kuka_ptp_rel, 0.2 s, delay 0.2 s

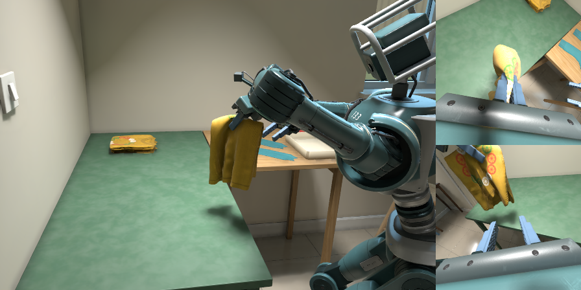R joints 55 69 -56 130 98 -32 -18, 420 -100 226, 37 84 -38, 91 -41 -1, 44. L joints 131 44 -106 123 85 -67 67, 461 115 310, 61 -17 -77, -26 -97 0, 7. Torso joints 315. Base. Camera 13 1096 616, 43 -84 -33, -88 -47 3

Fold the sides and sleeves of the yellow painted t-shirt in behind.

R: PTP_REL {A1 0.02, A2 0.00, A3 0.00, A4 0.02, A5 -0.04, A6 -0.01, A7 0.05}
L: PTP_REL {A1 -0.76, A2 1.42, A3 0.50, A4 -0.20, A5 0.90, A6 1.50, A7 -4.38}
L: GRIP(5.0)
